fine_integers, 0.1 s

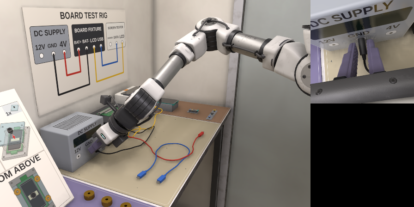R 764 282 50, 68 17 -71, 23 -97 -1, 17. Base. Camera 174 731 430, 59 -74 -32, -78 -62 0
76393,28157,4982,-28007,-3242,-11489,1706,0,0,0

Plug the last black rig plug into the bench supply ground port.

76369,28151,5019,-27967,-3238,-11581,2516,-1,4,2
